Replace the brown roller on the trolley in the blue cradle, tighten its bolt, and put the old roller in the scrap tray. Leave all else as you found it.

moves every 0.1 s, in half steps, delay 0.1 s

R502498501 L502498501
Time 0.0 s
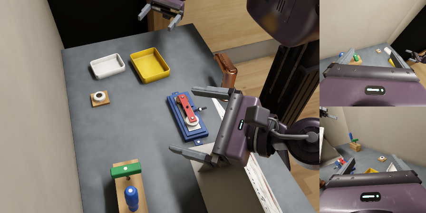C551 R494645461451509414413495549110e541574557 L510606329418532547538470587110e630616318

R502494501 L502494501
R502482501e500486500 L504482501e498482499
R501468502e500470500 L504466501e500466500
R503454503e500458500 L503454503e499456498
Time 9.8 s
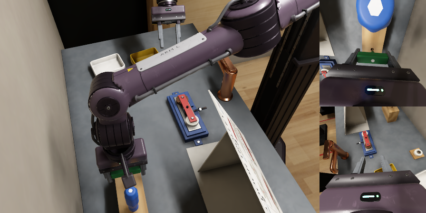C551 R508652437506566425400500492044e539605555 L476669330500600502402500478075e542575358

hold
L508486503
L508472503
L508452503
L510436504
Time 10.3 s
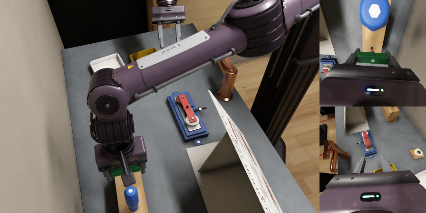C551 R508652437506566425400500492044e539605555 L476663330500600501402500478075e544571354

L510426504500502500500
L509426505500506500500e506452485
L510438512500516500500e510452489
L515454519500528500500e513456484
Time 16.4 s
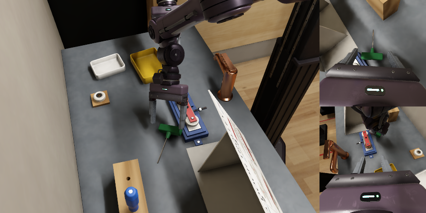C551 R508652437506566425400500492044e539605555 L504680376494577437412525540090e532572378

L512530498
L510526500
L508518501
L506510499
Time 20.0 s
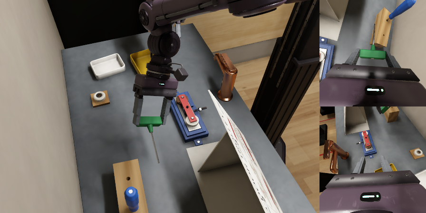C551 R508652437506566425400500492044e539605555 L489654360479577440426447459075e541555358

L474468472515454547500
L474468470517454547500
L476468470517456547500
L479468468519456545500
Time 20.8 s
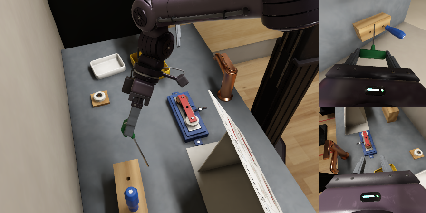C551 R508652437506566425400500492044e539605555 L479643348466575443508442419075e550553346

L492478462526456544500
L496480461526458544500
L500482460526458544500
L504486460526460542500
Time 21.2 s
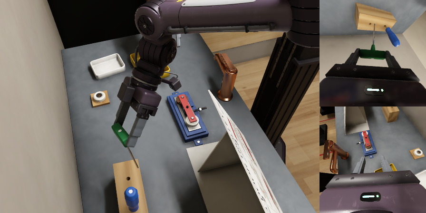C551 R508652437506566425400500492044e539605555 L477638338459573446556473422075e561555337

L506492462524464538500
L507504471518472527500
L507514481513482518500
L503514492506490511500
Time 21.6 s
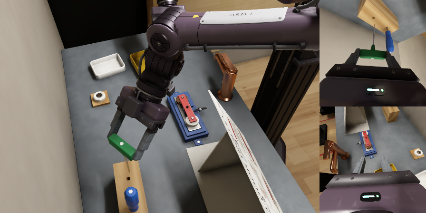C551 R508652437506566425400500492044e539605555 L478638331456572447574496433075e568557332

L502512498
L502506502
hold
hold
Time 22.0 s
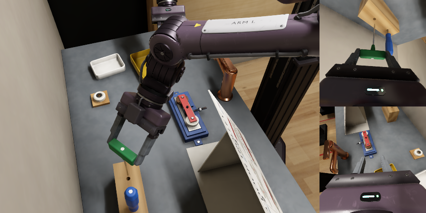C551 R508652437506566425400500492044e539605555 L478641331455572447576500435075e569559332

hold
L502498502
hold
L501498504
hold
L501498504
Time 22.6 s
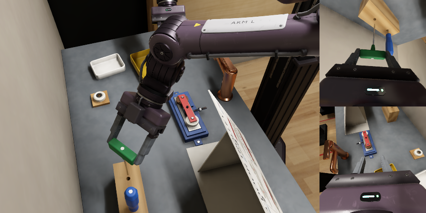C551 R508652437506566425400500492044e539605555 L477641331455572447576500435075e569559332

hold
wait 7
L504496501
hold
hold
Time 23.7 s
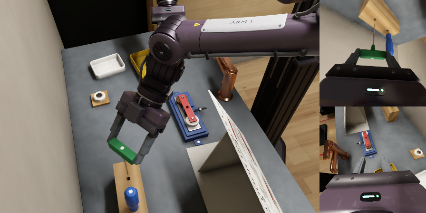C551 R508652437506566425400500492044e539605555 L477641331455572447576500435075e569559332

hold
L502500502
L502504502
L502508500
L502510500
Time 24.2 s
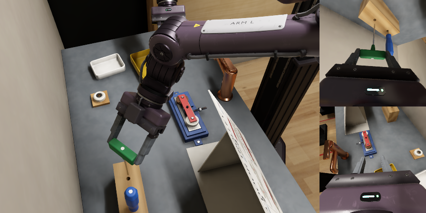C551 R508652437506566425400500492044e539605555 L477642331455572447576500435075e568560332

L502510502
L502508502
L502508500e498514502
L502508500e500518500
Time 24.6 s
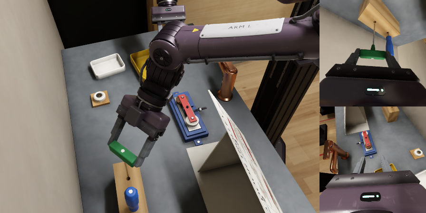C551 R508652437506566425400500492044e539605555 L477645331455572447576500435075e568561332

L504508501e500516500
L502508500e496510499
L502510500e492504501
L502508502
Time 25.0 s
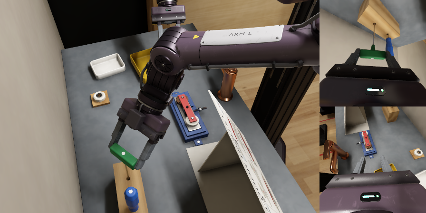C551 R508652437506566425400500492044e539605555 L477647331455572447576500435075e569563332

L501506504
L504504503
hold
hold
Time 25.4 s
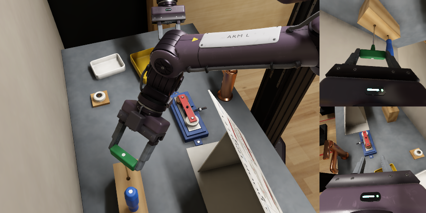C551 R508652437506566425400500492044e539605555 L477648331455572447576500435075e568564332

L502500502
L502504502
L502510502
L502522500
L502532500
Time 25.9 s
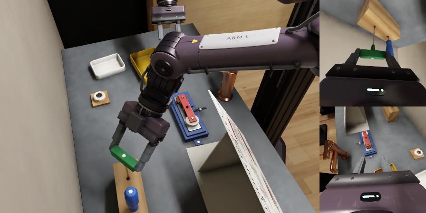C551 R508652437506566425400500492044e539605555 L477651331455572447576500435075e568565332

L502534502
L502536502e495528505
L502532500
L504526501
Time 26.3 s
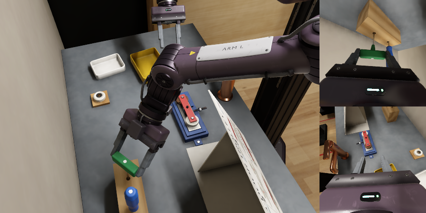C551 R508652437506566425400500492044e539605555 L477659331455572447576500435075e567570333

L504514503
L504508503
hold
hold
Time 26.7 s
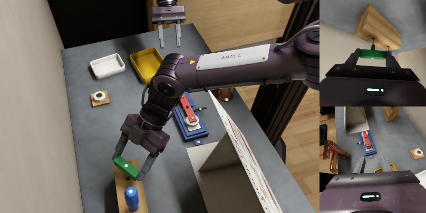C551 R508652437506566425400500492044e539605555 L477662331455572447576500435075e567571334

hold
L502498502502496500500
L502498502502490500500e491518509
L502496502500484500500
L502496502498480500500e481534519
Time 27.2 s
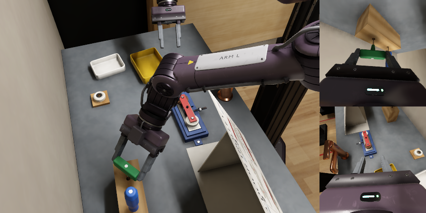C551 R508652437506566425400500492044e539605555 L477662331456572446578501438075e566573334

L502498502498482500500
L504500503500486500500
Le493514509
hold
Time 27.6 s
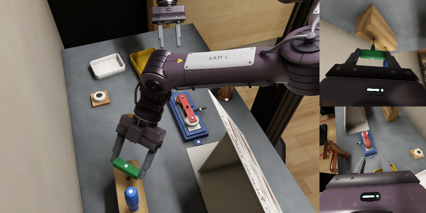C551 R508652437506566425400500492044e539605555 L477662331464572440586500449075e563578338

hold
L504496501500500500529
hold
L502498502
L502498502
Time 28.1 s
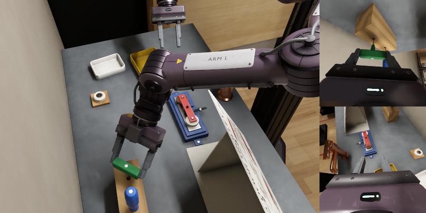C551 R508652437506566425400500492044e539605555 L477662331465572440586500449075e563579338

hold
hold
hold
hold
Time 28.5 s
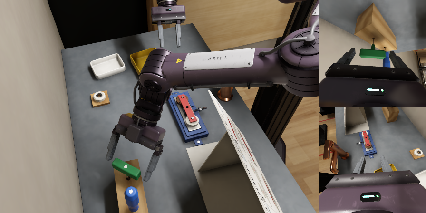C551 R508652437506566425400500492044e539605555 L477662331465572440586500449104e563579338

hold
hold
L502490500
L502478500
L502464500501504496500
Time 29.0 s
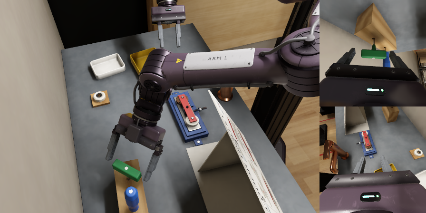C551 R508652437506566425400500492044e539605555 L477662331465572440586500449104e563579338

L502452500499510492500
L502446500497520481500
L502448498494530473500
L500454500493540465500
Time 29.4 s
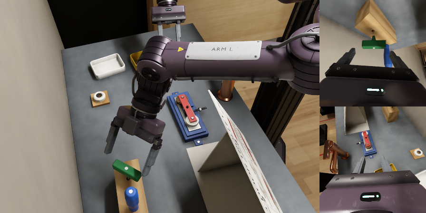C551 R508652437506566425400500492044e539605555 L477651331466575443579490440104e564573335

L500462498492546460500
L500468498492550458500
L502476498494550459500
L502482498496550463500
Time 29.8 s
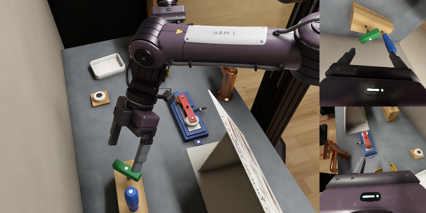C551 R508652437506566425400500492044e539605555 L477644330470581450547467418104e564568335

L502488498496552463500
L502492498495554465500
L500498500497556465500
L500502500499556467500
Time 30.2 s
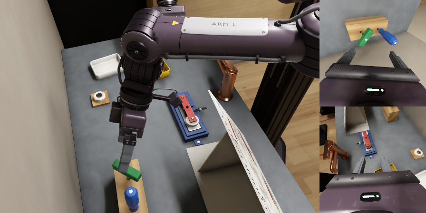C551 R508652437506566425400500492044e539605555 L477642330474587458507458410104e563565335

L502504500499556469500
L502508498499558469500
L502510498500558472500e479488515
L502512500502558474500
